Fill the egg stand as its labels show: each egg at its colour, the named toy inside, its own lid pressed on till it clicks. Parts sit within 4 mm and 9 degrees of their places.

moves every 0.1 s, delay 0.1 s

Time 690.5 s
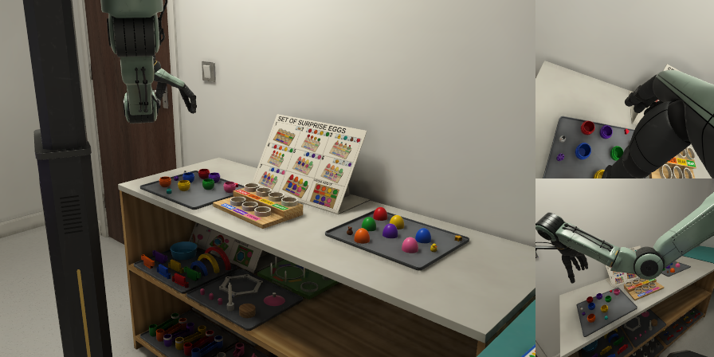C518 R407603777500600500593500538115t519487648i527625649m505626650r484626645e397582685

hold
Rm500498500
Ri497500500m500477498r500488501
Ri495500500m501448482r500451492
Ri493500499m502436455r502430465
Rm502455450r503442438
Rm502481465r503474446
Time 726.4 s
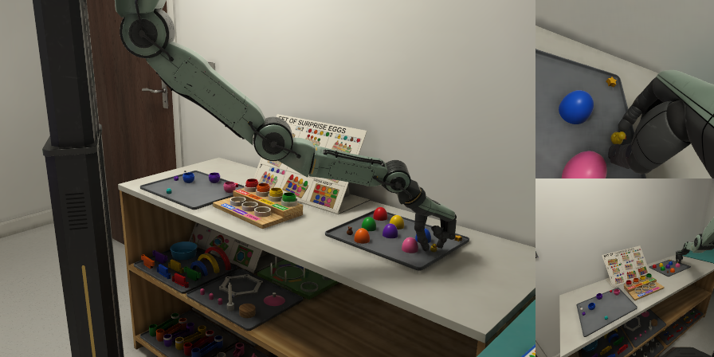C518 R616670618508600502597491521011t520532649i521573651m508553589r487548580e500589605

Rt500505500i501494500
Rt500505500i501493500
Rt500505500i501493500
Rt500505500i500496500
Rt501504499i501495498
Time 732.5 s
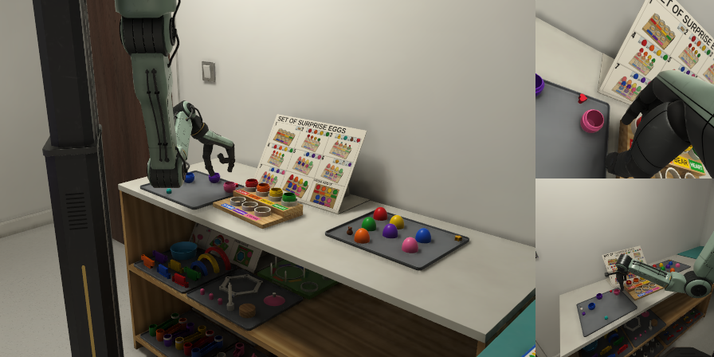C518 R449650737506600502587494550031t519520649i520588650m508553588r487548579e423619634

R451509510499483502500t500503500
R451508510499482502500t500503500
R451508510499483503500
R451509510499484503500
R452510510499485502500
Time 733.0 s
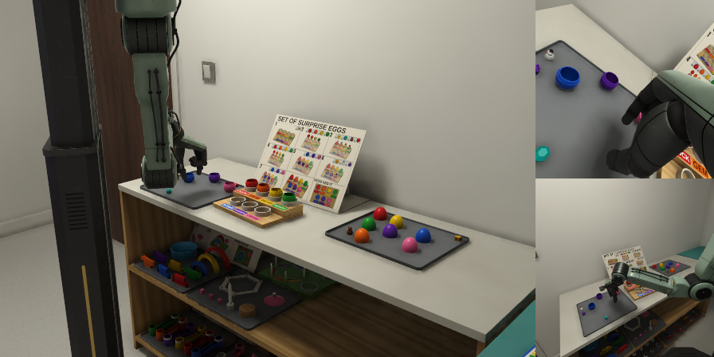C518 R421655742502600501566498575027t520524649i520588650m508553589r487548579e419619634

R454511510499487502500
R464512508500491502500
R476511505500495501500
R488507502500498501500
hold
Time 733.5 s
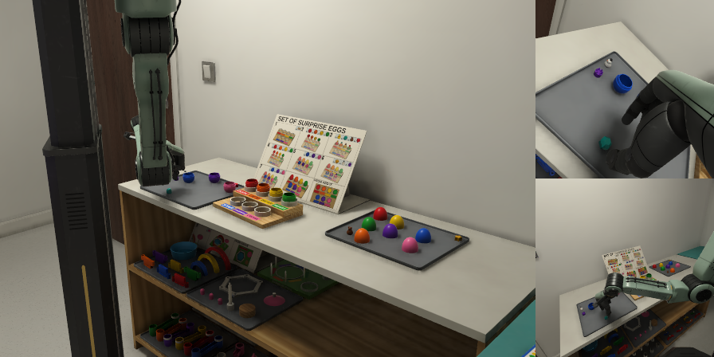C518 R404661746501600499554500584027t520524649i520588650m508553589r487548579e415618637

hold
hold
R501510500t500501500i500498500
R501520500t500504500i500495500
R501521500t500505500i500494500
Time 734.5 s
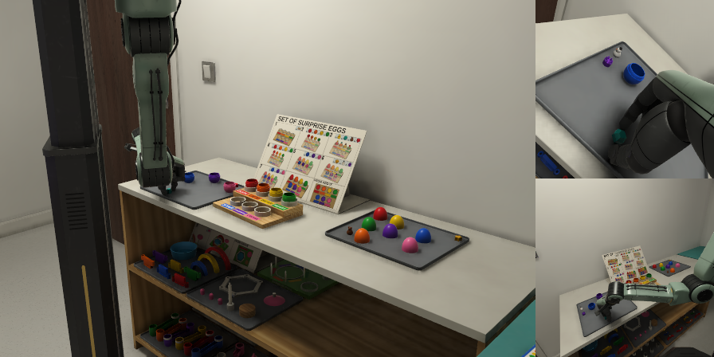C518 R404671746500600500554500584014t520532649i521578650m508553590r487548579e415618636

Rt500505500i501494500
Rt500505500i501494500
Rt500505500i501494500
Rt500502500
Rt501504499i501494498m500499499
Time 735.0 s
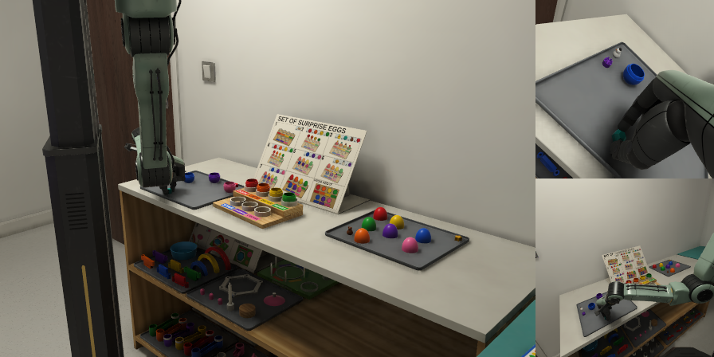C518 R404671746500600500555500584007t519537649i521573651m508553590r487548579e415618636

Rt501508497i501490496m500499496r500501497
R500500499t501512496i502488495r500500496
R503491498i502489496m500500496
R508481497t501512497m500500496r500500497
R522475494m500500496r500500497
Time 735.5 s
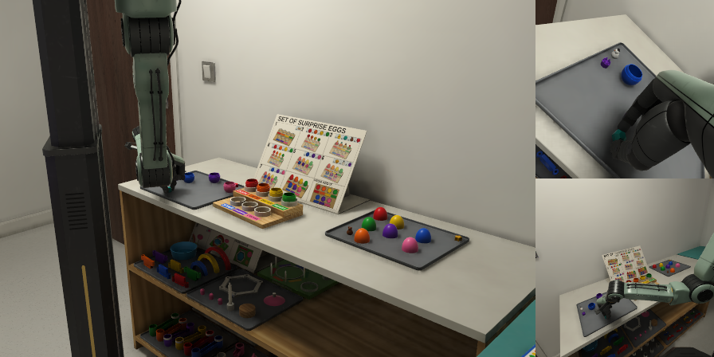C518 R406667745500600500554500584005t520538648i522571650m508552584r487548575e416618635

R537474489m500500496r500500497
R547478485m500500496r500501497
R554485483m500500496r500501497
R556489482
R556491482m500501497r500501497
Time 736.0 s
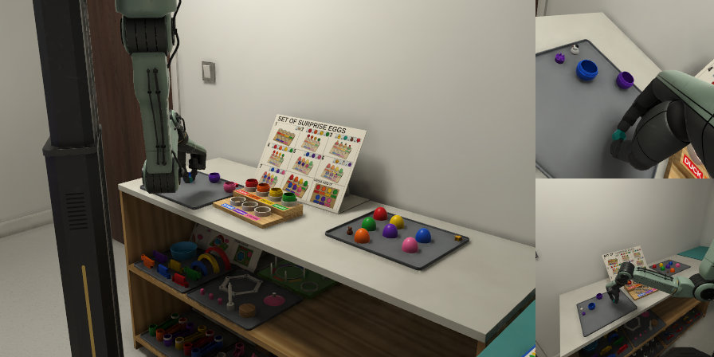C518 R432656737500600500554500584005t520538648i522571650m508552578r487549570e423621626

R557492482
R557492482
R556491482i501489497m500501499r500502499
R556491482
R557492482
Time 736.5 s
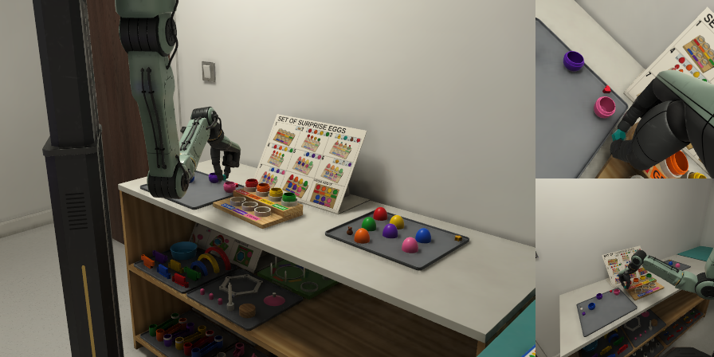C518 R464652727499600500554500584005t520538648i521571650m508554576r487552567e429622621

R556493482
R554496483
R549500485
R535507489
R520512493
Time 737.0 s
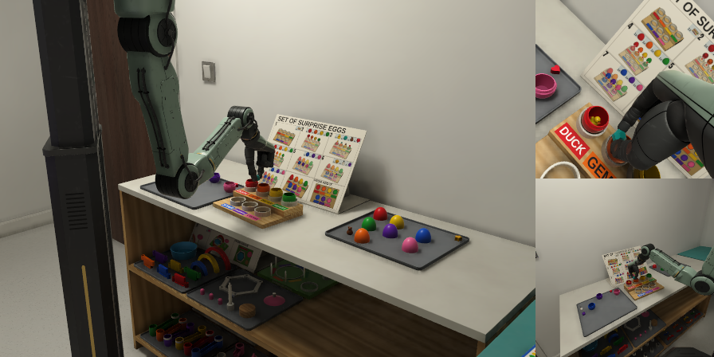C518 R491651718499600500554500584005t520538648i521571650m508554575r487552567e435621622

R508509497
hold
R500500500
hold
Rt500508498i501491497
Rt500503499i500497499
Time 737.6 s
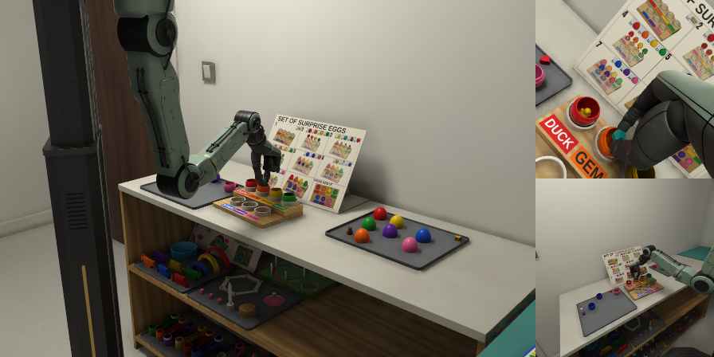C518 R493653717500600500554500584006t520538648i521571650m508554575r487552567e435621621

R499501500t500499500i500501500
hold
Rt500499500i500501500
Rt500499500
Rt500497500i499503500
R500498500t500494500i499508500m500498503r500498503
R500495500t500492500i499510499m500499505r500497507
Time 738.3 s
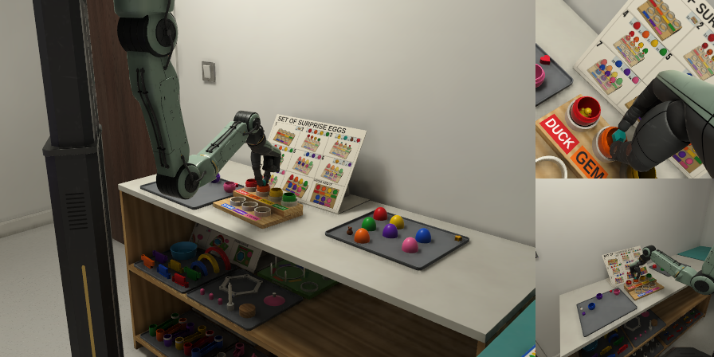C518 R493654717500600500554500584011t520534648i521575650m508554576r487552567e435621621

R500489500m500499509r500497508
R502484498t500498500m500500508r500499507
R512486489i500501500m500500504r500500505
R523492477m499500503
R533499465501501500500m499500503r500500502
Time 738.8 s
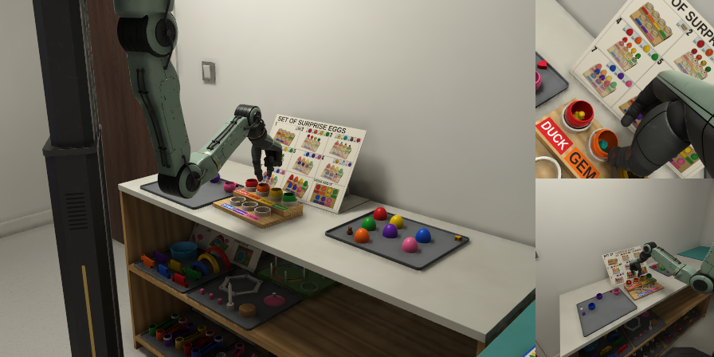C518 R496647714500600500554500584021t520528648i520584650m508553585r487549578e436621621

R540504458
R543507454501501499500m500500503
R543508454501502498500
R543509455501502498500
R543509455501502498500
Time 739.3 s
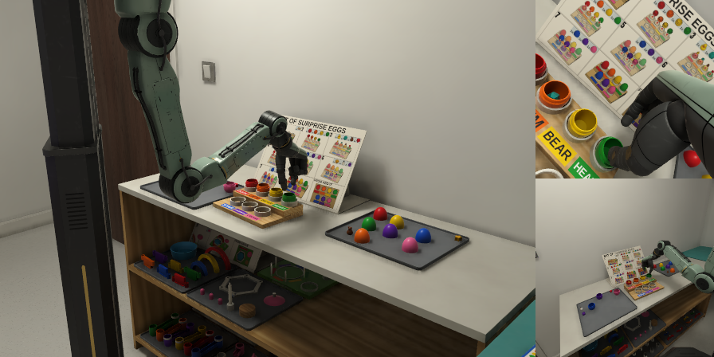C518 R519650690502600503556497583020t520528648i520584650m508552589r487549579e438622614

R543508455501503499500
R543508455501503499500
R543508455501502498500
R542508455501502498500
R541509457
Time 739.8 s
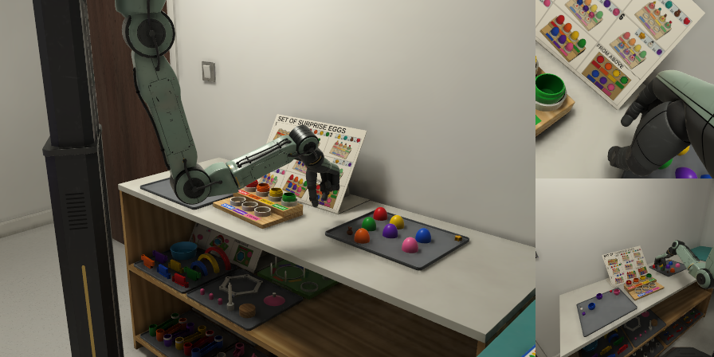C518 R543655665504600506559493580020t520528648i520584650m508552589r487549579e448620611

R537511461500502499500
R528512470
R518511481500501499500
R509506491
hold
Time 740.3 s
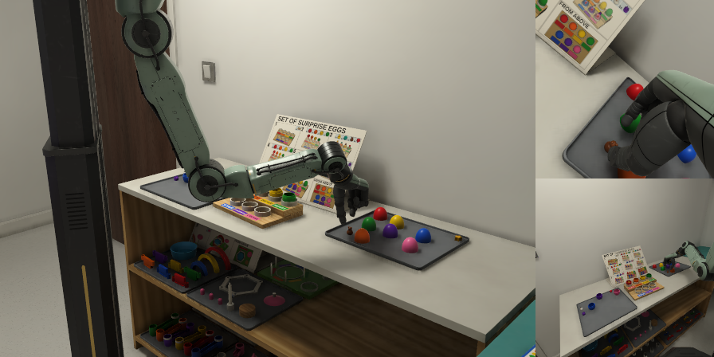C518 R559661648505600507561491579020t520528648i520584650m508552589r487549579e457618608

hold
hold
R501509502t500501500
R503517504t500504500i500497500
R503517503t500504500
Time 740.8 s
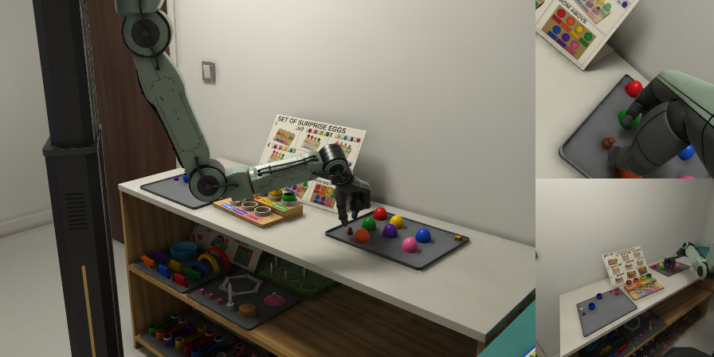C518 R559664648505600507561492579020t520529648i520584650m508552589r487549579e457618609

R501514501t500504500i500497500
R500510500t500504500i500496500
R500506500
Rt500503500i500496500
Rt499503500i500496500
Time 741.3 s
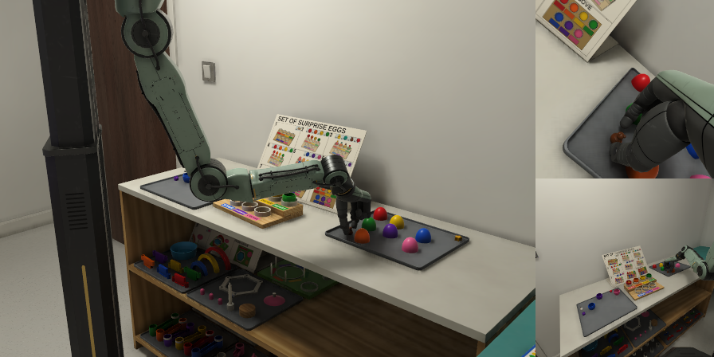C518 R560670649505600507561491579011t520535648i521579650m508552589r487549579e457618609

Rt499503500i500496500
Rt500503500i501496500
Rt500504500i500496500
Ri500496500
Rt500504500i500496500
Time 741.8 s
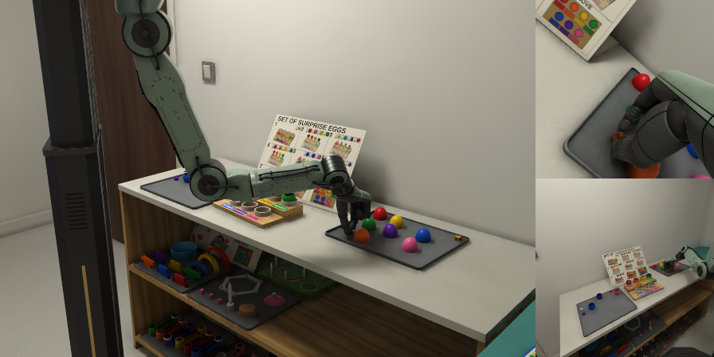C518 R560670649505600507561491579003t519540648i521573650m508552590r487549579e457618609

Rt500504500i500496500
Rt500499500i500499500
Rt501504499i501496499m500500499r500500499
R499499500t501508497i501492497m500500496r500500496
R497491502t501511496i502490496
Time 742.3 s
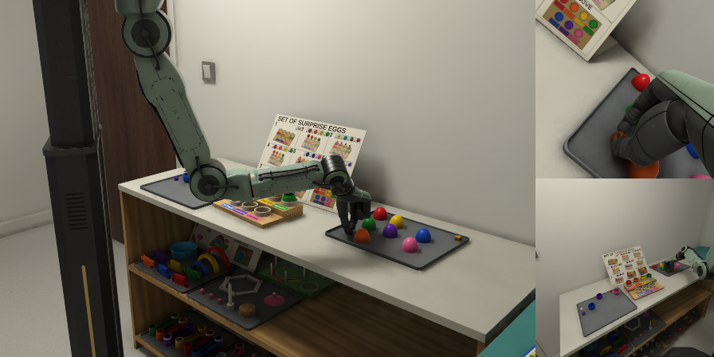C518 R560669649505600507561491579000t520542649i522570650m508552589r487549579e457618609

R494481506t501510497m500500496r500500496
R485474515t501510497i502491497m500500496r500500497
R476473524m500500496r500500497
R469478530m500500496r500501497
R466484533m500500496r500501497
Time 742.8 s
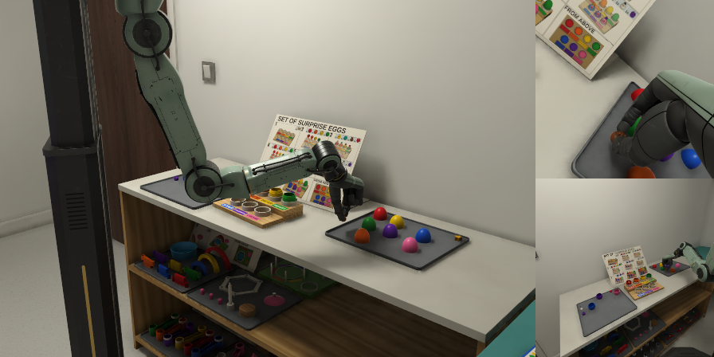C518 R552658657506600507561491578000t519543648i522569649m508553582r487549573e450620611

R465488534
R465489535m500500497r500501497
R464490535
R464490535t502510497m500501497r500501498
R464490535
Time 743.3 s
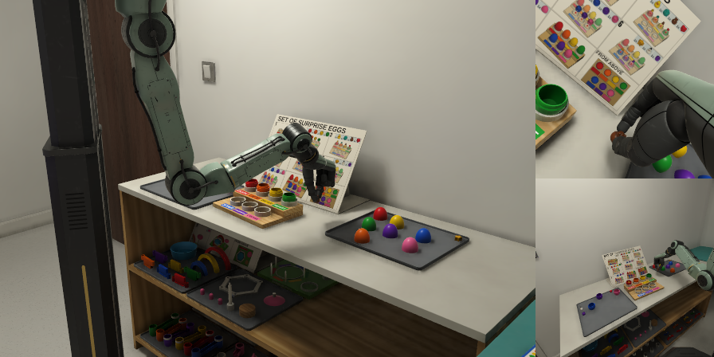C518 R532651676506600506561492578000t519543648i522569649m508553578r487551568e438622612

R465491535
R465491535
R465493535
R465499534
R467506531
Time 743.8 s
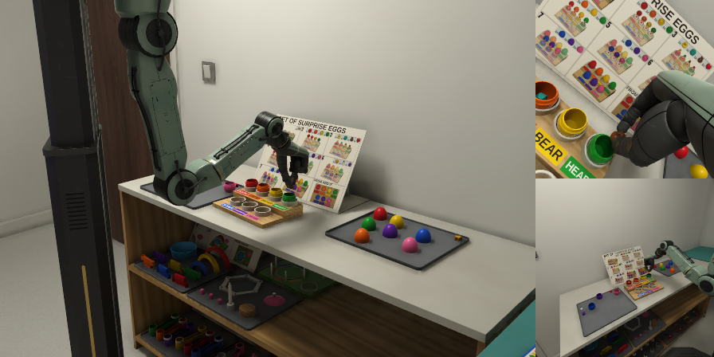C518 R512647696506600506561491578000t520543648i522569649m508554576r487551568e433622613

R477514522
R489519511
R496513504
hold
hold
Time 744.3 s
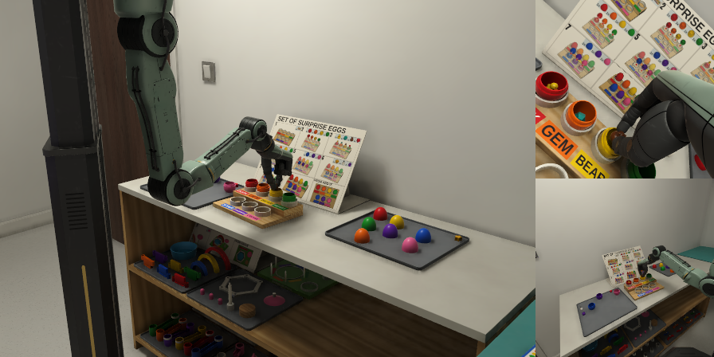C518 R503653704505600507561491579000t520543648i522569649m508554576r487551568e430623612

hold
hold
Rt502508498i500493498
R500501500t501503499i500498499
Rt500499500i501500500
Ri501500500
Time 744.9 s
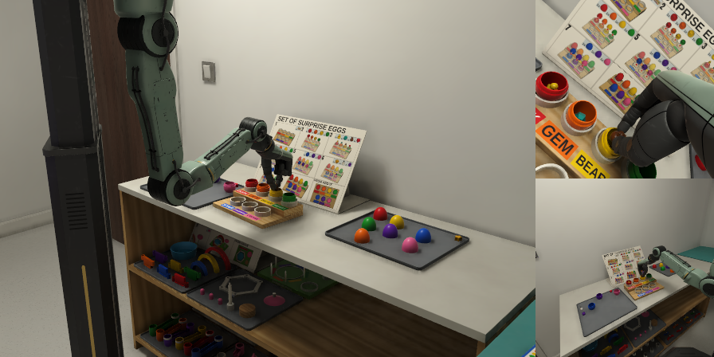C518 R503653704505600507561491579000t520543648i522570650m508554576r487551568e430623612

Rt500499500i500501500
Rt500499500
R501498500t500497500i499503500
R500495500t500492500i499507500m500499503r500499503
R500489500t500489500i498511500m500500505r500499506
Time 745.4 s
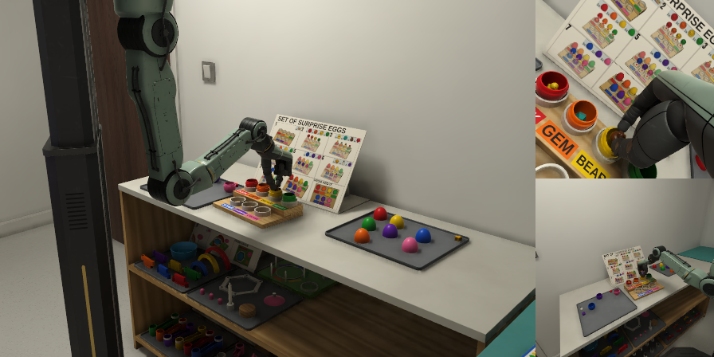C518 R504653704505600507561491579004t520540648i522573650m508554576r487551568e431623613

R499484502500499500500t500488500i498513500m500497507r500497508
R493485512500497500500t500491500m500499508r500499507
R486490522499494500500m500501505r500499505
R482496528499488500500m500501506r500500503
R482500528499484500500m500500503r500500502
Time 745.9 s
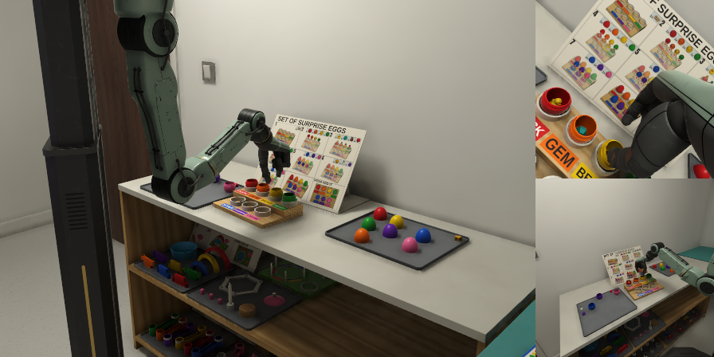C518 R499646711505600506555492583025t519526648i520587650m508552586r487548578e434622618

R483501527499483500500m500500503
R484501525499482500500
R485502523500482500500
R486502523500482501500
R486502522499482501500
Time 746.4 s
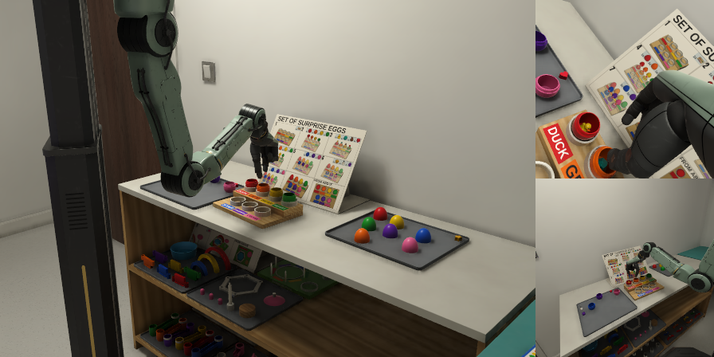C518 R490647725504600506525494597025t519525648i520587650m508552589r487548579e439620626

R486501522499483500500
R487502521500483500500
R487502521500482501500
R486502521499482501500
R487501521499483500500
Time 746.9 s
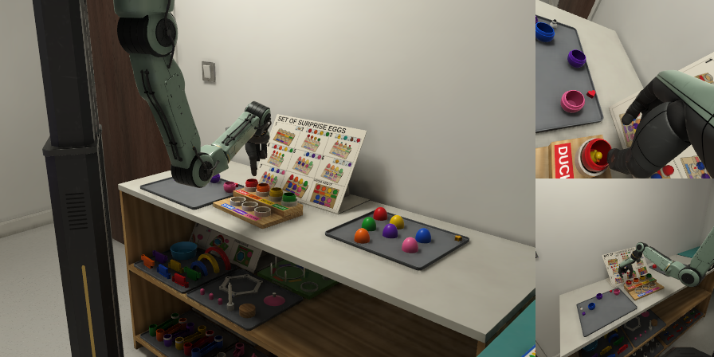C518 R482648737501600504490496599025t519525648i520587650m508552589r487548579e445616637

R487502521499483500500
R486502522499483500500
R486502522499483500500
R486503522499482500500
R485505523500482501500
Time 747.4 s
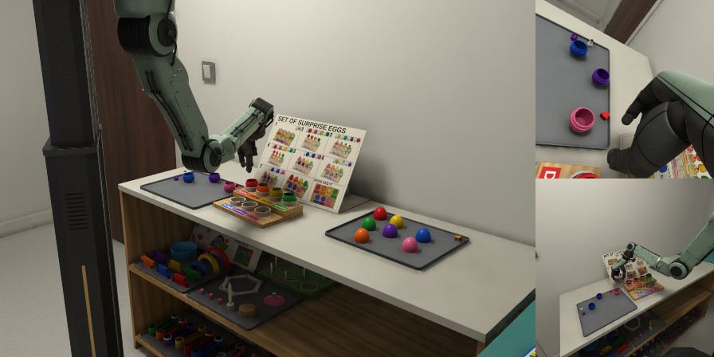C518 R475650750501600502458499591025t519525648i520587650m508552589r487548579e450608652

R486507523500483501500
R486511522499484500500
R486514521499484500500
R490517516500487500500
R494520511500491500500
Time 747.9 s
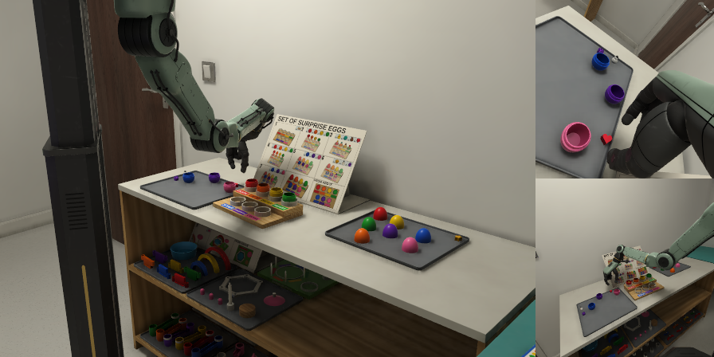C518 R467656762500600500431500572025t519525648i520587650m508552589r487549579e454596667

R497515505500495500500
R499505501
hold
hold
R499510499
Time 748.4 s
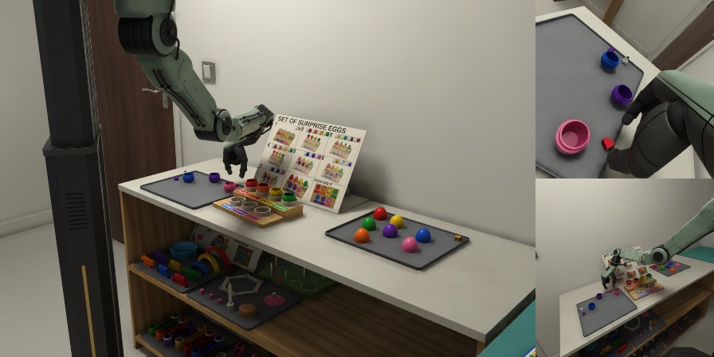C518 R465661764500600500426500568025t519525648i520587650m508552589r487549579e455594670

R498520499t500503500i500497500
R499521500t500504500i500496500
R500517500
R500512499t500503500i500496500
R500507500i500496500
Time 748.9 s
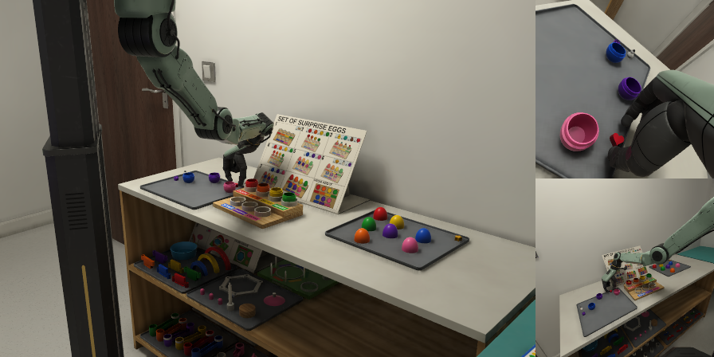C518 R465670763500600500426500568020t520529648i520584650m508552589r487549579e455592671

Rt500502500i500496500
Rt500503500i500496500
Ri501496500
Rt500503500i501496500
Rt500503500i501496500
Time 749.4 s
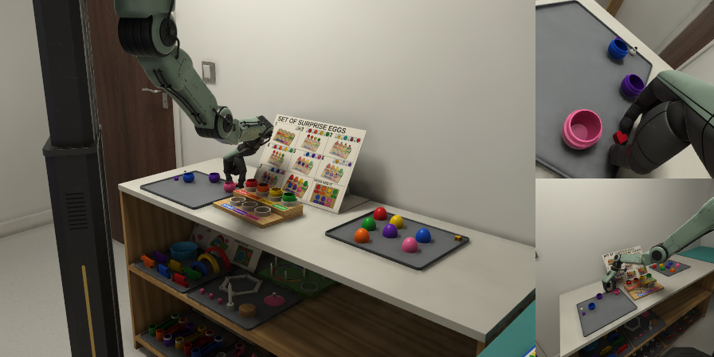C518 R465671764500600500426500568014t520532648i521578650m508552589r487548579e456592672

Ri500496500
Rt500503500i500496500
Rt500503500i500495500
Rt499503500i500495500
Rt500503500i501495500
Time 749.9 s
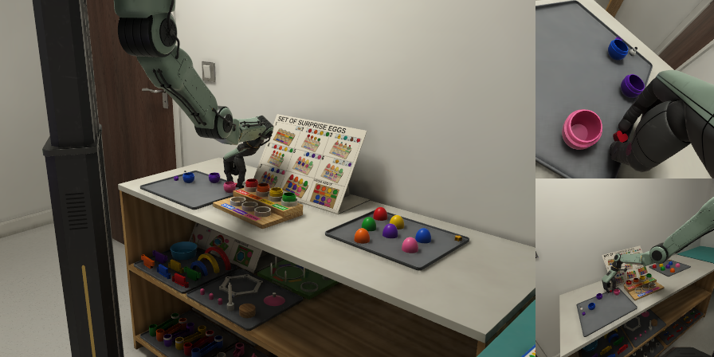C518 R465671764500600500426500568007t520537648i521573650m508552589r487549579e456592672

R501499499t500503500i501494500
R503490497t500503500i501494500
R507479494500501500500t500499501i500497500
R518473485500504500500t500503499i500496498m500500499
R530473476500506500500t501508498i501493497m500500496r500500497
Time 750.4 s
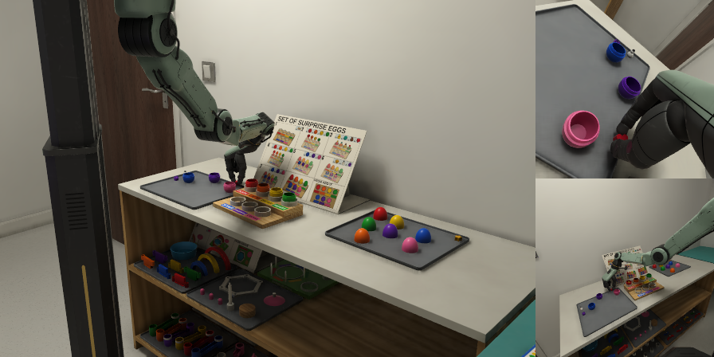C518 R467665761500600500427500569003t519537649i522567651m508552589r487549579e456596666

R537479470500506500500t502513496i502490496r500500496
R540486466499507500500t501511497m500500496
R539490463499508500500t501512497i502490497m500500496r500500497
R537490461500508500500t501511497m500500496r500500497
R534491458499508500500m500500496r500500497
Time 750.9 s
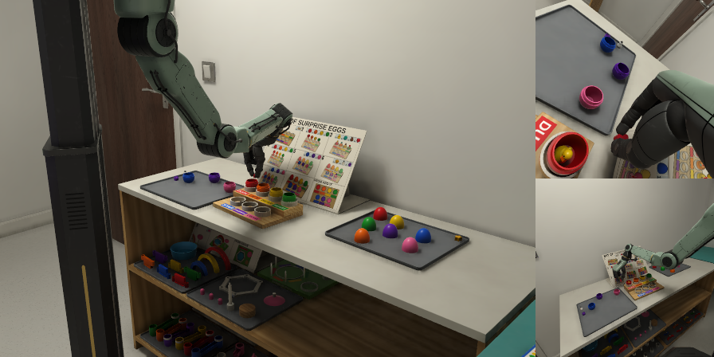C518 R488655743500600501438500578000t519540648i522567650m508553583r487549575e460605652

R531492455499509500500i501489496m500500496r500501497
R528493453499509500500m500500496r500501497
R525493452499508501500
R523493451499508501500m500501497r500501497
R521493450499508500500
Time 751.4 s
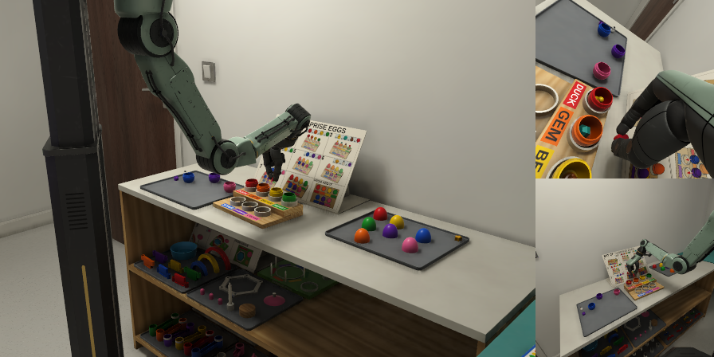C518 R504651718500600501451499587000t519540648i522566650m508553578r487550570e460612636

R520497450499507500500
R519501452499506500500r500502499
R515508463499505500500
R510513477
R505510489499501500500
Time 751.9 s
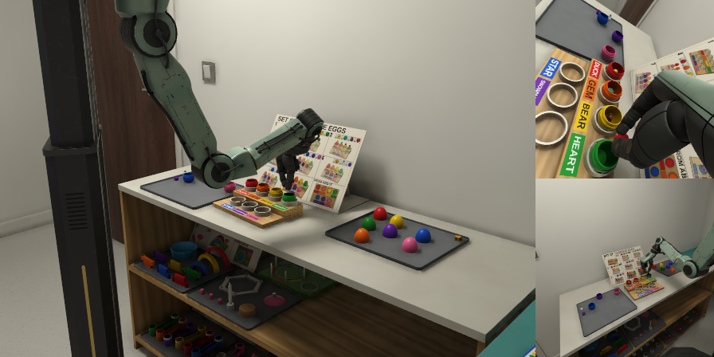C518 R513652694500600501462499592001t519540648i522566650m508554576r487552568e458615625

hold
hold
hold
R500501500t501505499i501495499
Rt500499500i500499500
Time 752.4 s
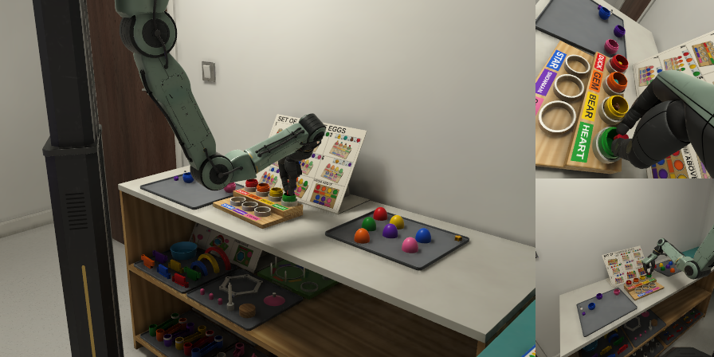C518 R514653692500600500462500593001t519540648i522566650m508554576r487552568e458616624

Ri500501500
hold
Rt500500499
Rt500499500i500501500
R500498500t500495500i499505499m500500501r500500501
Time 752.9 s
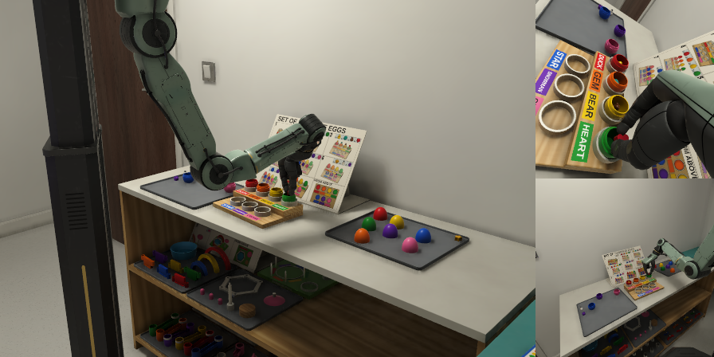C518 R514654692500600500462500593004t519538648i522568650m508554576r487552568e458616624

R500495500t500491500i498513499m500500502r500498505
R500489500t501490501i498514500m500499508r500499506
R502485498t500489500i498513500m500499506r500499506
R514488492500502500500t500489500i499511500m500497506r500499506
R528495485500505500500t500489500i500511500m500498505r500498505
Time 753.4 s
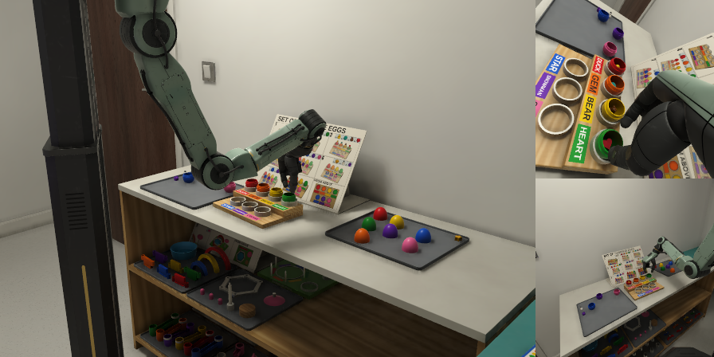C518 R515649692500600500463500593024t519525649i520584650m508553583r487551574e460615625

R538504480500509501500t500490500i500509500r500498504
R544509477500514500500t500495500i500506500m500502504
R545511477500517499500t500499500
R545511480500518499500
R545511484500518499500
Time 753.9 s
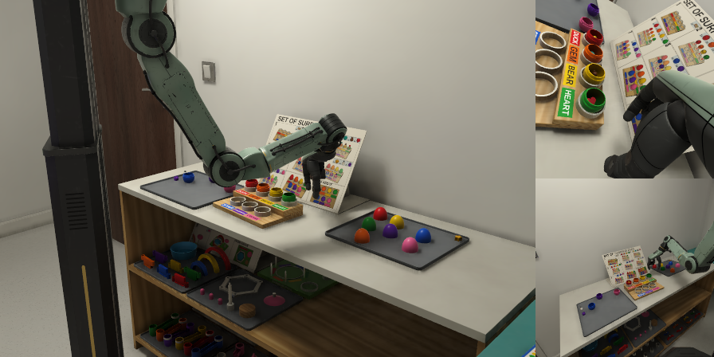C518 R537652680499600500486500599039t519515649i519596650m508552589r487548579e469611621

R545510488500518499500t500501500
R546508493500518499500
R548507498499518499500
R549506504499518499500
R549506508500518498500
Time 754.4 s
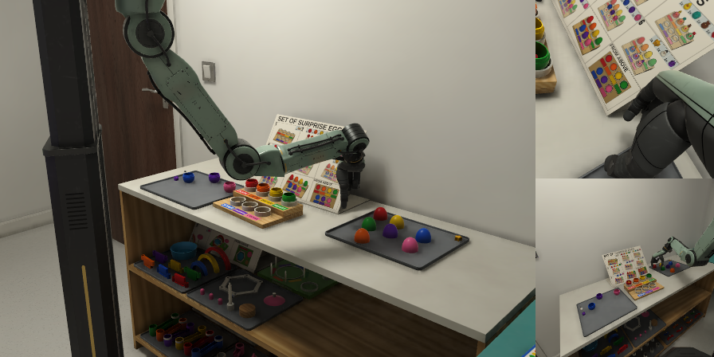C518 R563657676499600500520500598038t519516649i519596650m508553589r487548579e482603622

R546506510500516498500
R542506511500514498500
R536507511500511498500
R528510509500508499500
R517508506
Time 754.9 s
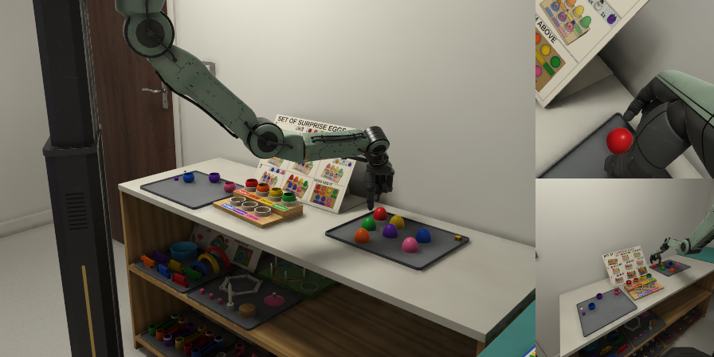C518 R586661680499600500544501590038t519516649i519596650m508553589r487548579e498588627

R507503503500501498500
hold
hold
R501510501t500502500i500498500
R502520502t500505500i500495500
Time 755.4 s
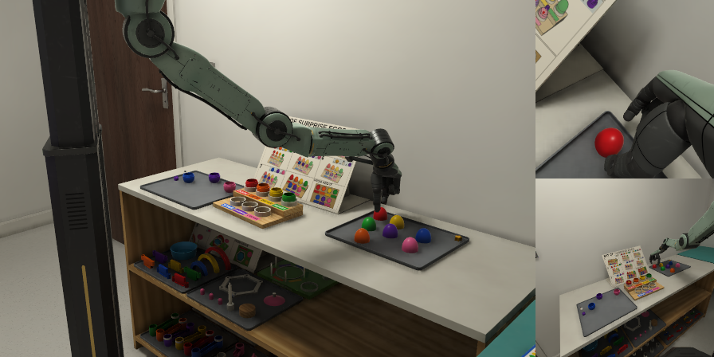C518 R589663681500600500546500589038t519516649i519596650m508553589r487548579e500585628

R501517501
R500510500t500504500i500495500
Rt500504500i500495500
hold
R500500500t500504500i500496500
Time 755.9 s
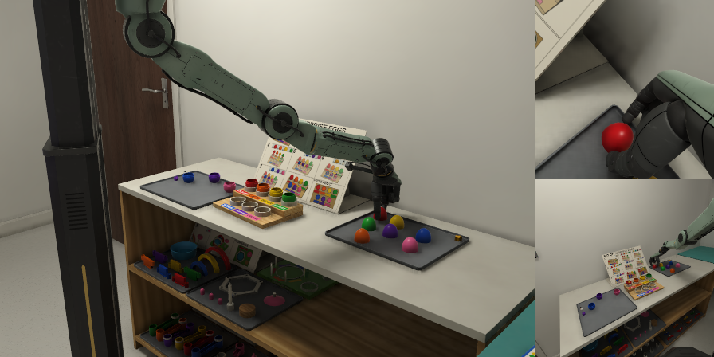C518 R590669682500600500546500589028t519523649i520588650m508553589r487548579e503581629

Rt500504500i500496500
Rt500504500i500496500
Rt500504500i500496500
Rt501500500i499500500
R500500500t501506499i501494499m500500499r500500499
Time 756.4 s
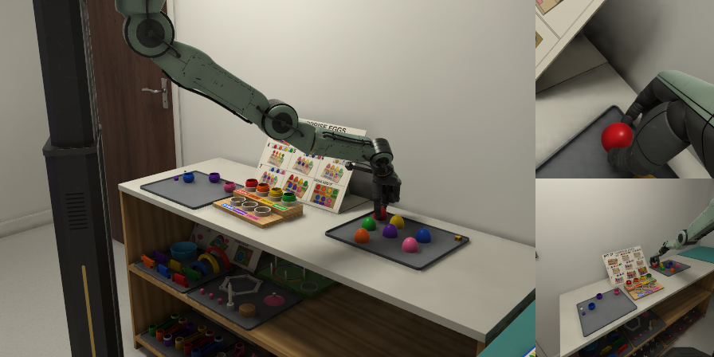C518 R590669682500600500546500589022t519527649i520584650m508553589r487548579e503581629

R500499500t501513497i502487497m500500496r500500497
R499490500t501518496i503483496r500500496
R497480500m500500496
R492478500t501517496i502483496m500500496r500500497
R487480499m500500496r500500497
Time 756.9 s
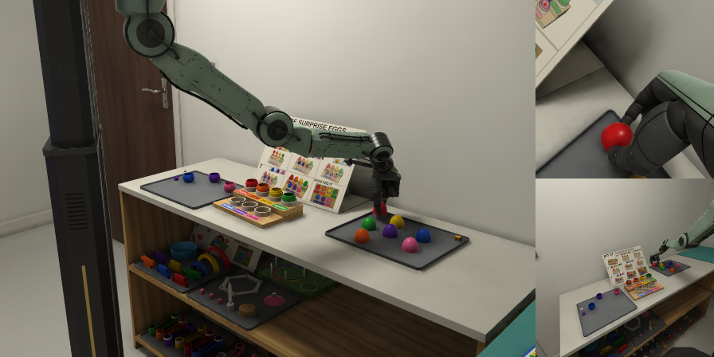C518 R588662682501600500546500589019t520529648i520582650m508553584r487548575e497588628

R485482499m500500496r500500497
R486481499m500500496r500501497
R482483498m500500496r500501497
R473488498
R466492498m500501498r500501497
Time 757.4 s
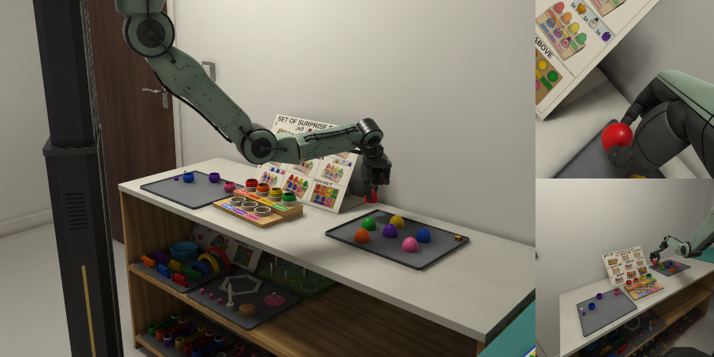C518 R577653681501600500546500589019t520529648i520582650m508553577r487549570e486600625

R462493498
R455495501
R448497505r500502499
R443498511
R441498519
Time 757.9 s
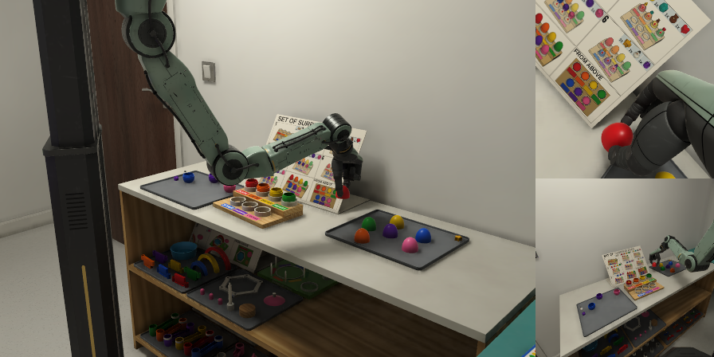C518 R551650683501600500547499588019t519529648i520582650m508554576r487552567e464614622

R442498525
R445497529
R447497532
R448497535
R449497537
